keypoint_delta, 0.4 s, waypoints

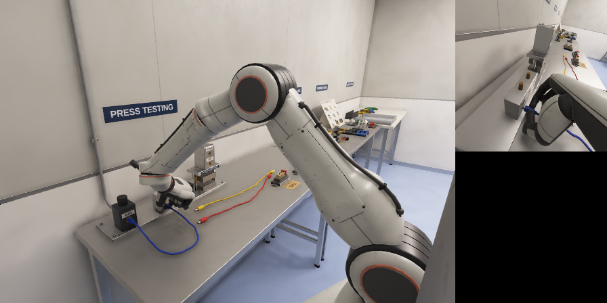R -235 495 827, -33 91 24, 59 0 81, 0, tips 25 51 154, 26 80 156, 9 64 88, -14 62 79, -31 60 72. Base. Camera 529, 0 30 95, 100 1 0

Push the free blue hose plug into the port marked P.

R485498507500501500500501500t503528485i506473482m500500500r500500500l500500499 B500500500
